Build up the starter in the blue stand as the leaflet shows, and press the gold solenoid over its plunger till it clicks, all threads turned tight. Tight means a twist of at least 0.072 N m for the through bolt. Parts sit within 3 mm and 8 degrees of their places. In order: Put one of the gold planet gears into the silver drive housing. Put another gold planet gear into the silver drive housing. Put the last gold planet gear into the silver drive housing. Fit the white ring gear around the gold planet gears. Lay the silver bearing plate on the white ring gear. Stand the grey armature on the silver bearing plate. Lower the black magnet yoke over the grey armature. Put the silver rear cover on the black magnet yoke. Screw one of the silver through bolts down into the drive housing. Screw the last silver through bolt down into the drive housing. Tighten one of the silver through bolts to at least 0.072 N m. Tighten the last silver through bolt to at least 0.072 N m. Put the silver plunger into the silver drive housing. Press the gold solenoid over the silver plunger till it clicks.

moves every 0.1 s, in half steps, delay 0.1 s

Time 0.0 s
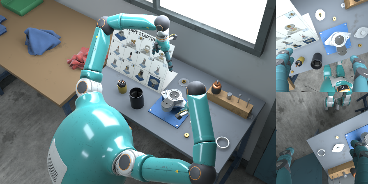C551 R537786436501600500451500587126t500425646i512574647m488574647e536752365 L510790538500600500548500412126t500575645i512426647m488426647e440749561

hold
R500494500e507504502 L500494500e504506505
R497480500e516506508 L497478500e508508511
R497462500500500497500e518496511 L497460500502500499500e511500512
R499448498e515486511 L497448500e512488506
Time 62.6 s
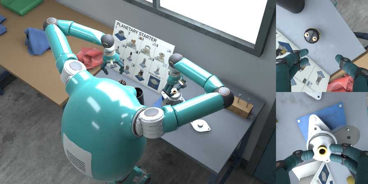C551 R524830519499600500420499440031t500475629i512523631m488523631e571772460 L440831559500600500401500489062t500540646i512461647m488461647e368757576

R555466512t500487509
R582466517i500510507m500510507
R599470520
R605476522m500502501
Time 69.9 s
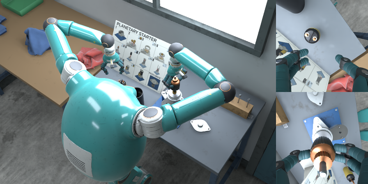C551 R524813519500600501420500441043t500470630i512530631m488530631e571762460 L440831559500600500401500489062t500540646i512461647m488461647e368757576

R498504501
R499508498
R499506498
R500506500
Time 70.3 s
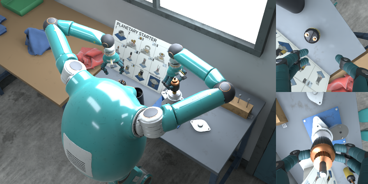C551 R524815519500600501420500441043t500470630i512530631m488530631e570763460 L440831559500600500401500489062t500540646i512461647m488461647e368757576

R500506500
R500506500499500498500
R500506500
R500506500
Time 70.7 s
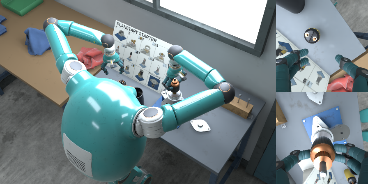C551 R524818519501600500420501440043t500470630i512530631m488530631e570764460 L440831559500600500401500489062t500540646i512461647m488461647e368757576

R499506498
R499506498
R500506500
R500504500
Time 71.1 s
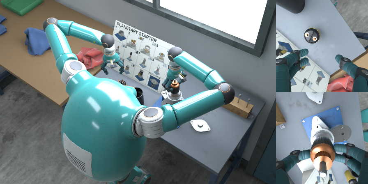C551 R524820519501600500420501441043t500470630i512530631m488530631e570766461 L440831559500600500401500489062t500540646i512461647m488461647e368757576

R500502500t500519490m500484494
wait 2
R499502498t500515493i500487496m500487496
Rt500505498i500495499m500495499
Rt500499500i500501500m500501500
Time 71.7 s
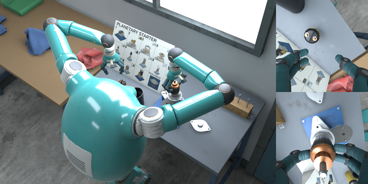C551 R524821519501600501420501441043t500470630i512530631m488530631e571766460 L440831559500600500401500489062t500540646i512461647m488461647e368757576

R500500500t500498500i500502500m500502500
Rt500497501i500504503m500503502
Rt500496502i500504505m500504504
Rt500491508i500507509m500507509
Rt500495506i500504505m500505506
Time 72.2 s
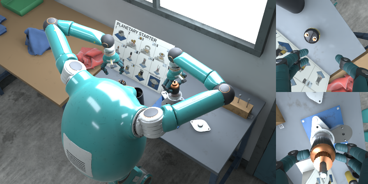C551 R524821519500600500420501441053t500465631i512535635m488535634e571767461 L440831559500600500401500489062t500540646i512461647m488461647e368757576

Rm500502503
Rt500501501i500499500
hold
hold
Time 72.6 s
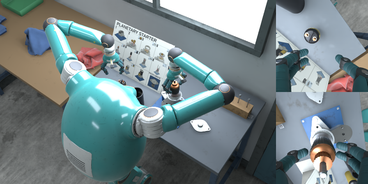C551 R524821519501600500420501441060t500461637i512538639m488539639e571767461 L440831559500600500401500489062t500540646i512461647m488461647e368757576

R500498500t500499500
R500488500
R500474500
R500456500
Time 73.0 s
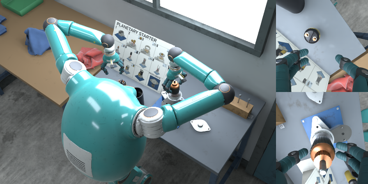C551 R524820519500600500420501440061t500461637i512538639m488539639e570766461 L440831559500600500401500489062t500540646i512461647m488461647e368757576

R498444501
R484442502
R466450505e486466522
R434472508
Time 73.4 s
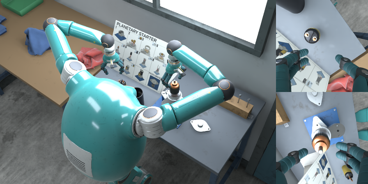C551 R521808519500600501420501441061t500461637i512538639m488539639e570761462 L440831559500600500401500489062t500540646i512461647m488461647e368757576

R409498512t500498503i500504505m500504505
R396522514t500489508i500510507m500510507
R396536514501500502500t500486507i500513506m500512506
R399548511i500510504m500510504
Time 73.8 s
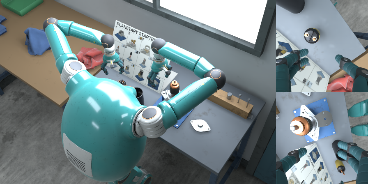C551 R502809522501600500420501441075t500454643i512545644m488546644e562758474 L440831559500600500401500489062t500540646i512461647m488461647e368757576

R404552511
R409554512
R420554509
R434550508
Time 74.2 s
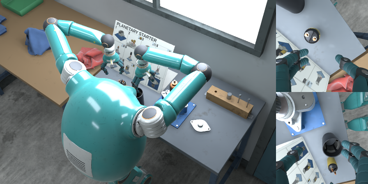C551 R482821524501600501420501441090t500446645i512553647m488553647e550764489 L440831559500600500401500489062t500540646i512461647m488461647e368757576

R450542507e463518527
R468534504
R481526501
R492516499
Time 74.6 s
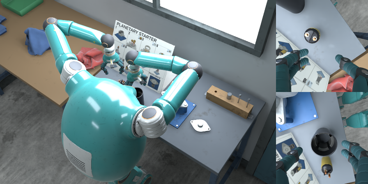C551 R472829525500600501420501440090t500446645i512553647m488553647e542768496 L440831559500600500401500489062t500540646i512461647m488461647e368757575

hold
hold
hold
R500508500
R498520501
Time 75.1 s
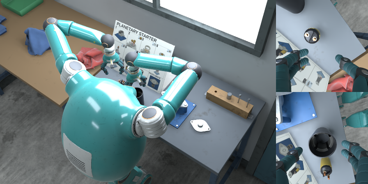C551 R472830525500600501420501441090t500446645i512553647m488553647e541770497 L440831559500600500401500489062t500540646i512461647m488461647e368757575

R498532501
R501538502
R500534500
R500524500
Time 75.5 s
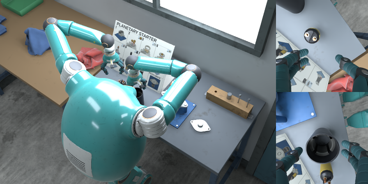C551 R472837526500600501420500441090t500446645i512553647m488553647e541774497 L440831559500600500401500489062t500540646i512461647m488461647e368757575

hold
hold
R500500500t500508501i500497500m500497500
Rt500509501i500496500m500496500
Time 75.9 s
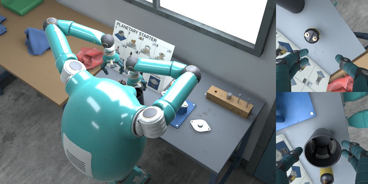C551 R472840526500600501420500440090t500446645i512553647m488553647e541775497 L440831559500600500401500489062t500540646i512461647m488461647e368757575

Rt500507500
Rt500501500i500496500m500496500
Ri500496500m500496500
Rt500494500i500496500m500496500
Ri500496499m500496500
Ri500496498m500496498
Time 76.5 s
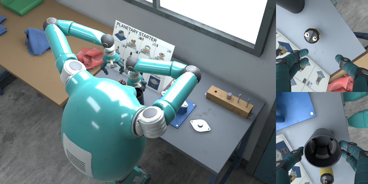C551 R472840526500600501420500440078t500452646i512547647m488547647e541776497 L440831559500600500401500489062t500540646i512461647m488461647e368757575

Ri500495496m500496497
Rt500503500i500498500m500499500
Rt500513500i500492501m500494501
Rt500526497i500483500m500484500
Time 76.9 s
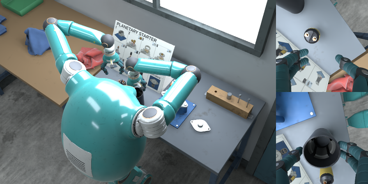C551 R471840526500600501420501440078t500448646i512543644m488544645e541776497 L440831559500600500401500489062t500540646i512461647m488461647e368757575

Rt500536492i500473496m500474496
Rt500537491i500470494m500472495
R500498500t500539490i500470489m500470492
R500488500t500538490
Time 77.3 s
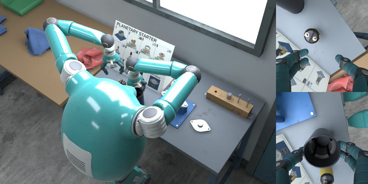C551 R472840526500600501420500440070t500455645i512542646m488542646e541776497 L440831559500600500401500489062t500540646i512461647m488461647e368757575

R500474500
R503452500500502500500i500471491
R507434500500506500500
R519416499500508500500
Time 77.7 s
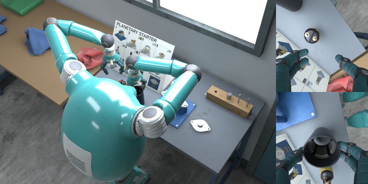C551 R472835526500600501419500441069t500455645i512541643m488541645e541773497 L440831559500600500401500489062t500540646i512461647m488461647e368757575

R531406495500510500500
R542400494500514500500
R551400492500516500500
R559404492500518500500
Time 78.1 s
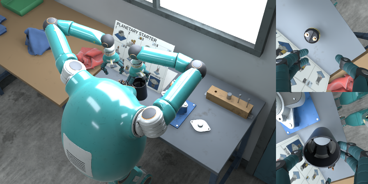C551 R478816525500600501415500448069t500455645i512541643m488541645e546762493 L440831559500600500401500489062t500540646i512461647m488461647e368757575

R566408492500520500500e537446453
R571412493500520500500e537448448
R575414490499520498500e536456447
R579420489499518498500e532448439
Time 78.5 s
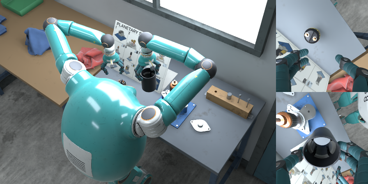C551 R492796523500600501408500460069t500455645i512541643m488541645e555751482 L440831559500600500401500489062t500540646i512461647m488461647e368757575

R582426490500516500500e529444432
R582436490500516500500e527458436
R579448489500514500500e521466440
R573470491497510500500e518476447
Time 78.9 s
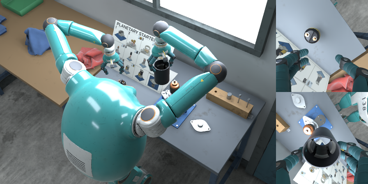C551 R509781520500600502404500472069t500455645i512541643m488541645e561741469 L440831559500600500401500489062t500540646i512461647m488461647e368757575

R564486493499508498500e516486454
R545516494499506498500e516506471
R526530496500504500500e513514483
R509538499500502500500e511520492
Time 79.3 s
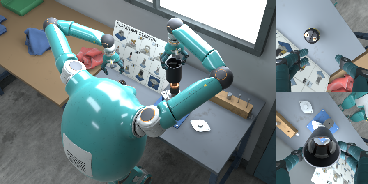C551 R523778519500600501402500479069t500455645i512541643m488541645e565739459 L440831559500600500401500489062t500540646i512461647m488461647e368757575

R503536500e508518497
R500538500e507518500
R498538501e506518501
R497538500e506518501
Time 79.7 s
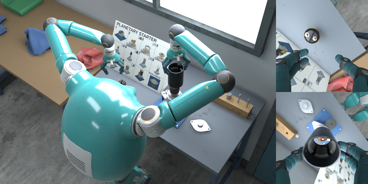C551 R524787519500600501402500480069t500455645i512541643m488541645e567743458 L440831559500600500401500489062t500540646i512461647m488461647e368757576

R497534500e504514499
R499534498e504516502
R500522500e505510496
R500512500
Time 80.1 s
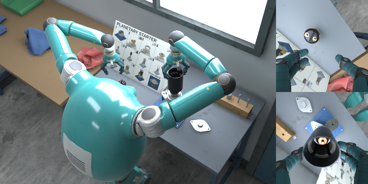C551 R524796519500600501402500480069t500455645i512541643m488541645e568747458 L440831559500600500401500489062t500540646i512461647m488461647e368757576

hold
hold
hold
R497502500504500499500i500472493
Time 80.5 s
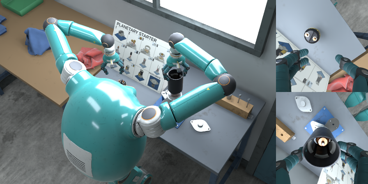C551 R524798519500600501402500480069t500455645i512541643m488541645e569748458 L440831559500600500401500489062t500540646i512461647m488461647e368757575

R494510499507500500500
R496516501506500498500
R497520500
R498522501
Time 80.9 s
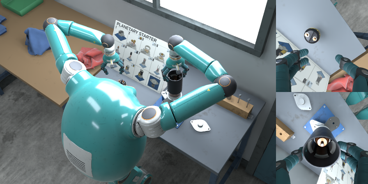C551 R524801519501600504402501480069t500455645i512541643m488541645e569749457 L440831559500600500401500489062t500540646i512461647m488461647e368757575

R500520500
R499520498
R499520498
R500520500
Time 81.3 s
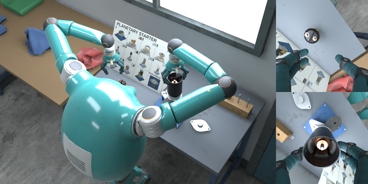C551 R523806519501600505402502480069t500455645i512541643m488541645e570752458 L440831559500600500401500489062t500540646i512461647m488461647e368757576

R500520500
R500520500
R500520500
R499512498
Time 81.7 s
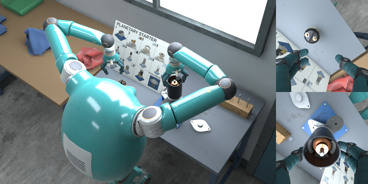C551 R523811519501600505402502480069t500455645i512541643m488541645e570755458 L440831559500600500401500489062t500540646i512461647m488461647e368757576

R499506498
hold
R500498500
hold
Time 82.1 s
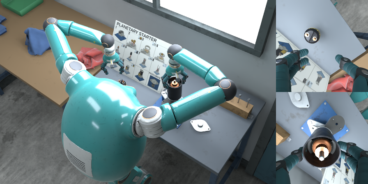C551 R523813519501600505402502480069t500455645i512541643m488541645e570756458 L440831559500600500401500489062t500540646i512461647m488461647e368757575

hold
R500502500t500520497i500485498m500485498
Rt500499500i500499500m500500501
Rt500498500i500501502m500501501
Rt500498500i500503503m500502501
Rt500497500i500503503m500503501
R500500500t500494501i500507502m500507501
Rt500495500
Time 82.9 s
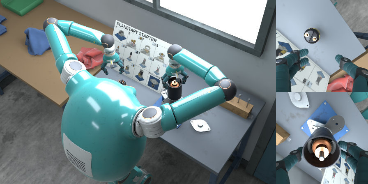C551 R523814519501600505402502480076t500451645i512545646m488544646e570756458 L440831559500600500401500489062t500540646i512461647m488461647e368757576

Rt500498500i500505500m500505500
hold
hold
R500494500 L505500496
R500482500 L515502487500502500500
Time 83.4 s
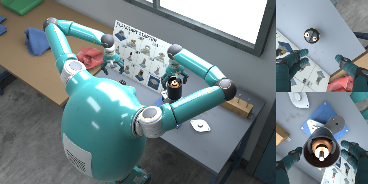C551 R523814519501600505402502480087t500447646i512551647m488551647e570756458 L440831559500600500401500489062t500540646i512461647m488461647e368757576

R500466500 L530504476500508500500
R500454497e495470496 L541508465500512500500
R502458479 L541510465500510500500
R503476453 L530512473500508500500
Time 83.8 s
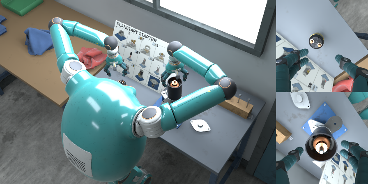C551 R523807519501600505402502480087t500448646i512551647m488551647e570753458 L445832554500600500400500494062t500540646i512461647m488461647e376760579

R510504429t500511496i500492499m500492499 L518510484
R521530413t500515490i500489494m500489494 L507506492
R532550412498500501500i500488492m500488492
R544562421t500507491i500486485m500487485
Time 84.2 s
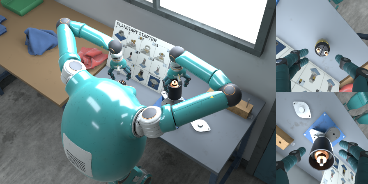C551 R526807505501600505402502480071t500457642i512545645m488544645e573752444 L450834551500600500400500497062t500540646i512461647m488461647e382763582

R553570434t500510492i500488489m500489489
R562576445497500500500i500491493m500491493
R565580457i500497497m500497497e498516430
R568582468497500500500i500498499m500497499
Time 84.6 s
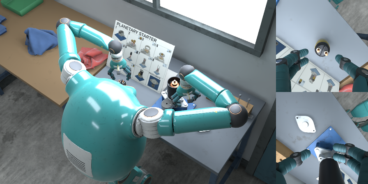C551 R537822490500600504402501480043t500469631i512529632m488530632e575757424 L450834550500600500400500497062t500540646i512461647m488461647e382763582

R565580477t500499504i500497499m500497499
R559576486497500500500t500502503i500491497m500491497
R549570492t500501499i500499500m500499500
R535562497m500502501
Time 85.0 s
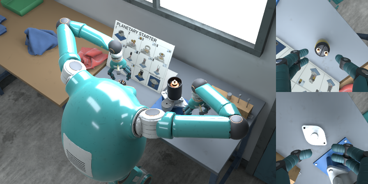C551 R551839485500600502402500480037t500471633i512525630m488525630e575762415 L450834550500600500400500497062t500540646i512461647m488461647e382763582

R522548499500500500500
R511536502
R503524500
R500510500
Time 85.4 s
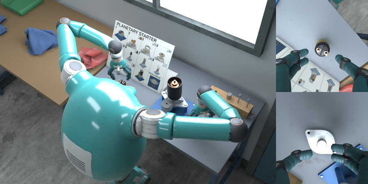C551 R556850484500600501402500479037t500472630i512526630m488527631e575766416 L450834551500600500400500497062t500540646i512461647m488461647e382763582

hold
hold
hold
R503508500
R504518499
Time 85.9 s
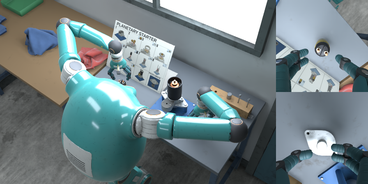C551 R556852484500600501402500479038t500472630i512526630m488527631e575767416 L450834551500600500400500497062t500540646i512461647m488461647e382763582

R502530499498500501500
R500536500
R500532500
R500522500
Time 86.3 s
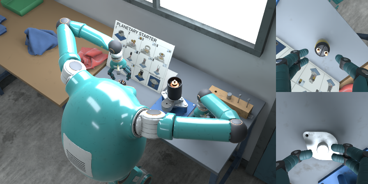C551 R557857484499600501402500479038t500472630i512526630m488527631e576770417 L450834551500600500400500497062t500540646i512461647m488461647e382763582

R500510500
hold
hold
Rt500505500i500495500m500495500
hold
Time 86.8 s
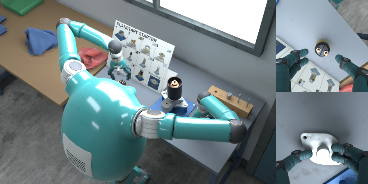C551 R557860484499600501402500479038t500472630i512526630m488527631e576772418 L450834551500600500400500497062t500540646i512461647m488461647e382763582

Rt500505500i500495500m500495500
Rt500503500i500495500m500495500
Ri500495500m500495500
Rt500502500i500495500m500495500
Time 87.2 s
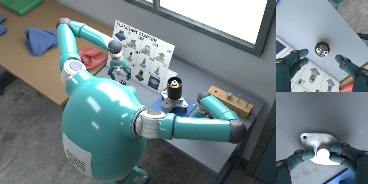C551 R557860484499600501402500479027t500477630i512521630m488521631e576772418 L450834551500600500400500497062t500540646i512461647m488461647e382763582

Rt500503500i500495500m500495500
Rt500501500i500498500m500495500
Rt500502499i500499499m500498499
Rt500504497i500497498m500497498
Rt500507496i500495497m500495497
Rt500506497i500496498m500496497
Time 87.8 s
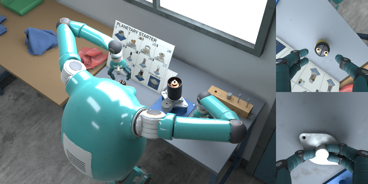C551 R557860484499600501402500479021t500479629i512517630m488517631e576772418 L450834551500600500400500497062t500540646i512461647m488461647e382763582

R500494500t500507497i500494498m500494497
R500484500
R500470500
R498458501499502498500m500493497
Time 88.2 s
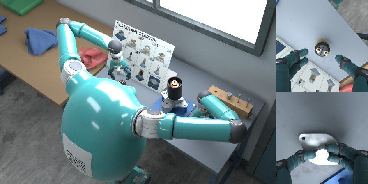C551 R557858484499600501402499479020t500480629i512516631m488517631e576771417 L450834551500600500400500497062t500540646i512461647m488461647e382763582

R498440504t500507497i500493497
R496424505500502500500e497458492
R493410510500504500500e497454492
R488402514500504500500e496458501
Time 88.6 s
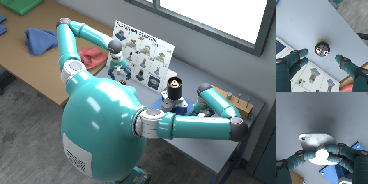C551 R556844485500600501402500481020t500480629i512516631m488517631e575765416 L450834551500600500400500497062t500540646i512461647m488461647e382763582

R483400520500504500500e496462508
R477402526500504500500
R469404532498504501500
R464410539498506501500
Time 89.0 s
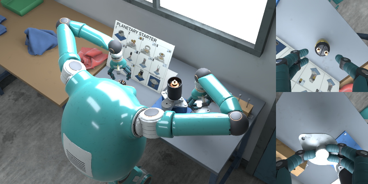C551 R552823490500600501401501484019t500480629i512516631m488517631e574756417 L450834551500600500400500497062t500540646i512461647m488461647e382763582

R460414547500506500500
R452422553500506500500
R445432557
R440444564500504500500e489474587
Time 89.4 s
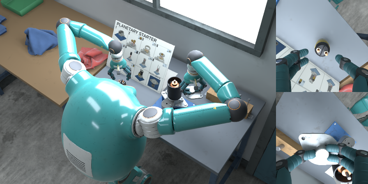C551 R542805500500600501401500488019t500480629i512516631m488517631e574752430 L450834550500600500400500497062t500540646i512461647m488461647e382763582

R440460564500504500500e483478589
R443478561500504500500e481488583
R450496554e482496570
R459514542501502502500
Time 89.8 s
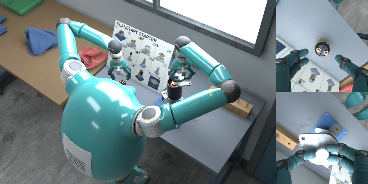C551 R530797513500600500400500491019t500480629i512516631m488517631e571748449 L450834551500600500400500497062t500540646i512461647m488461647e382763582

R472522530
R485524516
R495520506
hold
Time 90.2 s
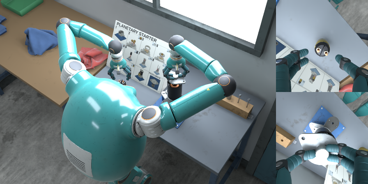C551 R524802519500600501400500492019t500480629i512516631m488517631e569749458 L450834551500600500400500497062t500540646i512461647m488461647e382763582

hold
hold
R499500498498502501500
R496502501498504504500
R496504501496504505500
